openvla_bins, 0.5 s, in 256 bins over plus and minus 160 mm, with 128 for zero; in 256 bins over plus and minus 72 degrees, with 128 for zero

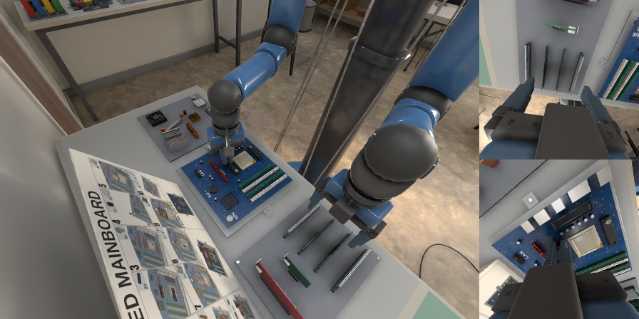R -39 -3 661, -2 62 78, 95 -22 21, 7. L 199 129 452, -3 62 78, -62 -63 47, 94. Base. Camera 556, 3 -62 -78

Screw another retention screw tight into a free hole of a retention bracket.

128 128 128 127 162 170 60 128 128 128 128 128 128 255 128 128 128
